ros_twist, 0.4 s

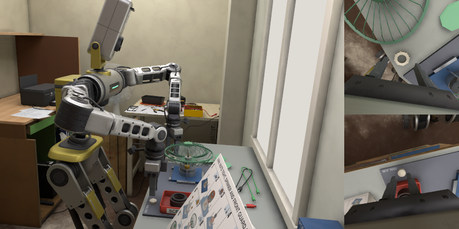R 353 -292 62, 0 0 -100, -5 100 0, 28. L 352 133 50, 0 0 -100, 60 -80 0, 70. Base. Camera 544 -1234 579, -14 96 -25, 99 16 4

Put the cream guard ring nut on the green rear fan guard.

right_twist: {linear: {x: 0.000, y: 0.000, z: 0.000}, angular: {x: 0.00, y: 0.00, z: 0.00}}
right_gripper: {position: 0.028}
left_twist: {linear: {x: -0.004, y: -0.002, z: -0.074}, angular: {x: 0.00, y: 0.00, z: 0.00}}
left_gripper: {position: 0.070}
cmd_vel: {linear: {x: 0.000, y: 0.000}, angular: {z: 0.000}}
